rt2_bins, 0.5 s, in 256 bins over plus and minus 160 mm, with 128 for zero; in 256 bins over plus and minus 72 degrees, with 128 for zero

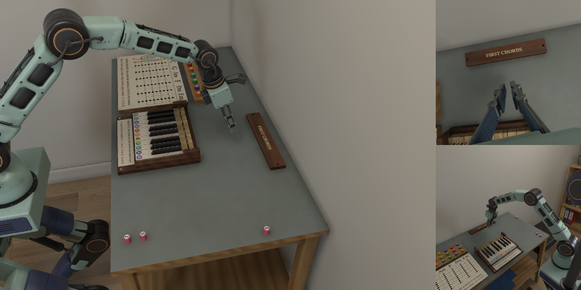R 692 132 97, 30 5 -95, 10 -99 -2, 15. Base. Camera 458 -790 839, 15 74 -66, 98 -21 -1

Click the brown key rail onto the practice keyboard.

0 215 137 111 128 114 133 228 128 128 128
